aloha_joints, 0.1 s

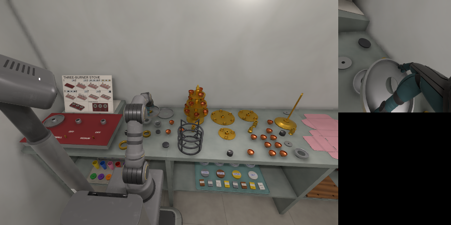R joints 1 27 6 89 -10 29 11, 601 42 979, -3 0 -100, 100 -1 -3, 81, tips 15 -15 102, 19 106 95, 3 107 96. Torso joints 533. Base. Camera -298 -208 1678, 78 9 -61, 8 -100 -4
[0.015, 0.463, 0.104, 1.557, -0.176, 0.513, 0.197, 1.00, 0.015, -0.015, 0.102, 0.019, 0.106, 0.095, 0.003, 0.107, 0.096, 0.533, 0.000, 0.000, 0.000]

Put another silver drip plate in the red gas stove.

[-0.094, 0.301, 0.079, 1.736, -0.227, 0.521, 0.334, 1.00, 0.015, -0.026, 0.096, 0.020, 0.112, 0.091, 0.002, 0.113, 0.093, 0.533, 0.000, 0.000, 0.000]
